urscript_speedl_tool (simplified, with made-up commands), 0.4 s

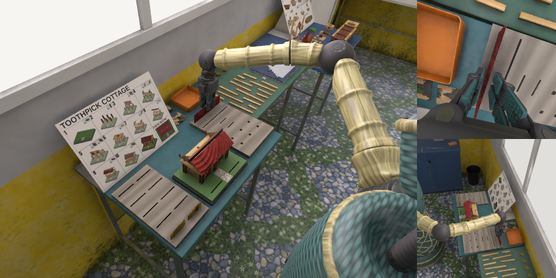R 19 816 1009, 0 100 0, 80 0 -61, 21. Camera 890, 2 72 69, 100 -3 0

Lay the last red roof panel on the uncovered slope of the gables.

speedl(in_tool([0.000, 0.000, 0.026, 0.00, 0.00, 0.00]), a=5)
rq_move(207)
